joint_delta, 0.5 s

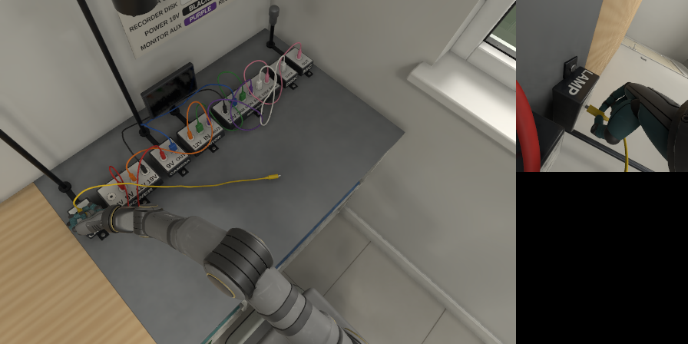R joints -5 56 7 80 -50 -36 -45, 701 189 863, 93 0 -37, 2 100 6, 2, tips 14 29 90, 15 47 92, 5 38 52. Torso joints 493. Base. Camera 218 87 1655, 29 -34 -90, -70 -71 5

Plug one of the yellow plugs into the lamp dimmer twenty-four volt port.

R497518499490503501497499t505522485i505479483m500500500 B500500500
